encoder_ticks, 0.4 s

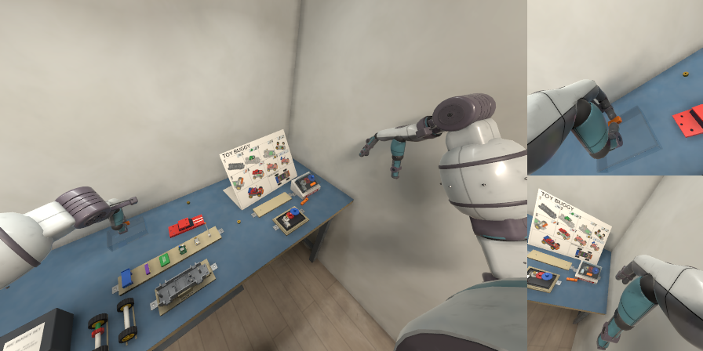R joints 19 52 35 116 60 -98 1, 522 -602 334, 0 0 -100, 100 0 0, 119, tips 21 -14 152, 30 130 154, 6 130 155. L joints 79 61 -77 108 37 -74 74, 710 347 132, -2 6 -100, -94 -35 0, 0, tips 25 -43 132, 27 -72 134, 8 -55 80. Torso joints 524. Base. Camera 163 -28 709, 73 -25 -64, -33 -94 0
2263,2636,2448,3363,2727,935,2059,119,21,-14,152,30,130,154,6,130,155,2943,2737,1167,3280,2466,1207,2888,0,25,-43,132,27,-72,134,8,-55,80,524,0,0,2048

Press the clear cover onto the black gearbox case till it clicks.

2262,2635,2446,3362,2726,935,2058,119,21,-14,152,30,130,154,6,130,155,2983,2726,1164,3341,2548,1283,2677,0,25,-47,131,28,-67,132,8,-55,79,524,0,0,2048
